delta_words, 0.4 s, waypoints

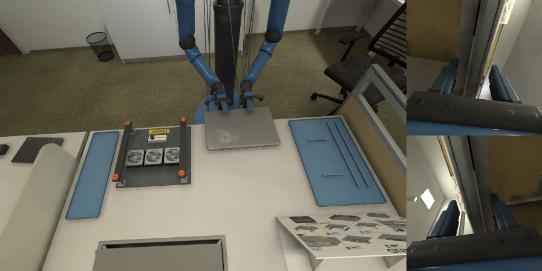R 73 838 700, 15 -1 -99, 1 100 0, 56. L 202 839 705, -5 0 -100, 0 -100 0, 56. Base. Camera 1598, -5 83 56, 100 6 0

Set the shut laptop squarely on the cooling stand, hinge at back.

R up 1 near 5 tipaway 0 L up 1 near 5 tipnear 1
